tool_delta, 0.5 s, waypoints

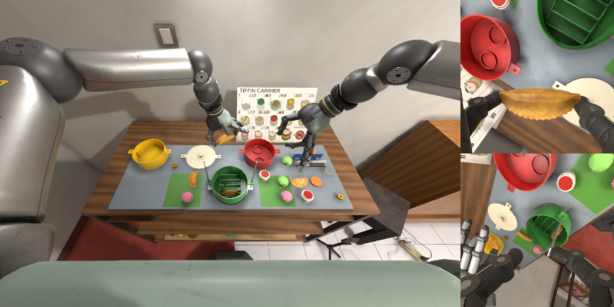R 191 396 376, -50 86 9, 52 39 -76, 30, tips 0 -25 145, 23 103 129, 0 23 147, -23 102 129. L -21 478 454, 21 97 9, -89 23 -40, 79, tips 0 50 145, 23 -91 139, 0 -46 146, -23 -89 140. Base. Head 0 52. Camera 700, 0 79 61, 100 0 0

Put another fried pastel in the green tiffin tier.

R438446510534504425492t500503500i500500500m500497500r500501499 L512494460524499575485t500496500i500496497m500507500r500500500 B500500500 E501500
